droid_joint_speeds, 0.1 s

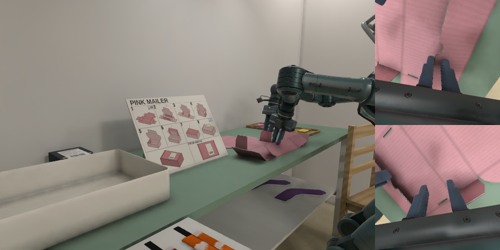R joints 80 14 -73 74 80 -85 -1, 548 7 85, 9 26 -96, 86 -51 -6, 34. L joints 101 33 -110 111 79 -69 -15, 464 104 49, 26 -3 -96, -96 8 -27, 14. Torso joints 310. Base. Camera -1 1288 331, 64 -75 -17, -76 -65 0

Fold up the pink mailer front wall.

[0.17, -0.21, -0.03, -0.52, -0.11, -0.35, 1.04, 0.69, 0.22, -0.01, 0.25, -0.10, 0.79, -0.46, -0.33, 0.87, 0.003, 0.000, 0.000, 0.00]
